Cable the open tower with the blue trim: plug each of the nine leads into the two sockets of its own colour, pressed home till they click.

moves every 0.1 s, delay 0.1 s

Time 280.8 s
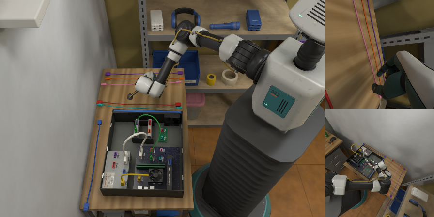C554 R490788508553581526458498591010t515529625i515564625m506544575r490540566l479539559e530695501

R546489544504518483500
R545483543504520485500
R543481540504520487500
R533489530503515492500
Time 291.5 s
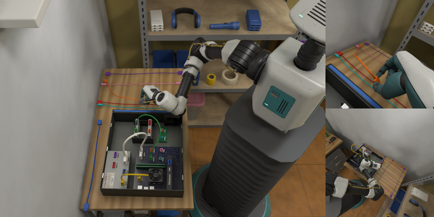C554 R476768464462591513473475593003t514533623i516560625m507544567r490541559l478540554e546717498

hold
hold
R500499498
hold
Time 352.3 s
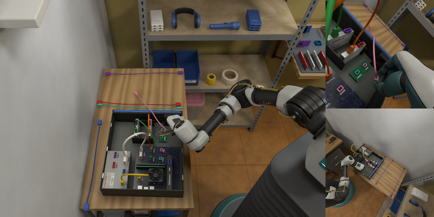C554 R511775422493600506477493597000t514537624i516559626m506545564r490543557l478542552e588725440

R491497476493515519500
R493496481494512515500
R495497486496509511500
R498498493498505506500
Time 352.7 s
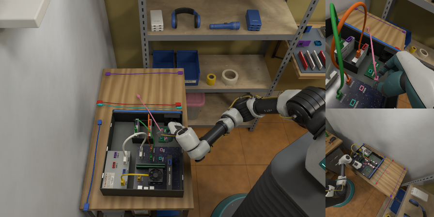C554 R506774414469595500498499600000t514537624i516559626m507545564r490543557l478542552e591735429

hold
R500498499
R500498499
hold
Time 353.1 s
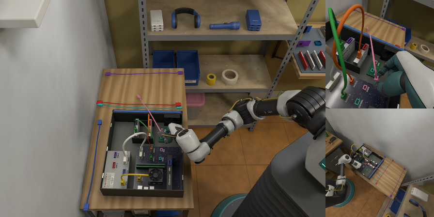C554 R506774413466594500501500600000t514537624i516559626m507545564r490543557l478542552e591737427

hold
R500509499501500499500
R499518498501500498500
R498524498501500498500
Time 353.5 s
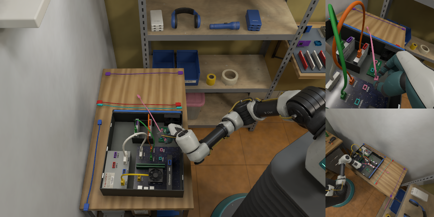C554 R506777413467594501501500600000t514537624i516559626m507545564r490543557l478542552e592737426

R497523498501500498500
R498523498500500498500
R499522498500500498500
R499516499
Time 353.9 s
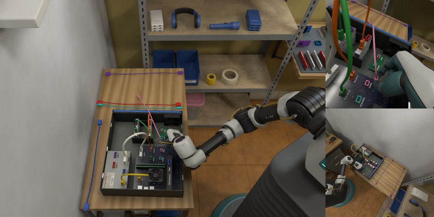C554 R505787412470595501501499600000t514537624i516559626m507545564r490543557l478542552e593742419

R500509499
hold
hold
hold
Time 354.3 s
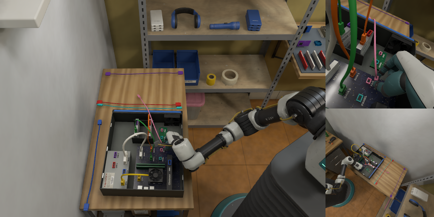C554 R505791412470596501501499600000t514537624i516559626m507545564r490543557l478542552e593743416

hold
hold
R500500500
hold
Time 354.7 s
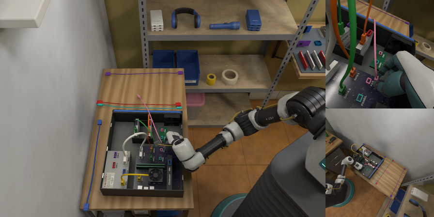C554 R505791412470596501501499600000t514537624i516559626m507545564r490543557l478542552e593743416

hold
hold
R490500499501502499500
R482501499502504499500
